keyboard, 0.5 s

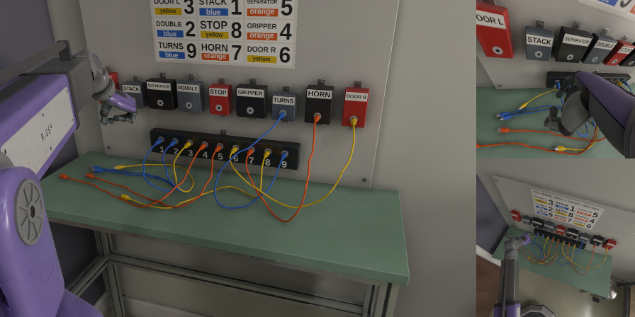R -347 374 1038, -30 93 23, 74 7 66, 6, tips 18 30 104, 18 66 105, 6 36 87, -8 31 78, -18 32 70. Base. Camera 1367, 0 42 91, 100 1 0

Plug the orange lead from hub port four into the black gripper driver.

> a104 f59 w17 q16 x1
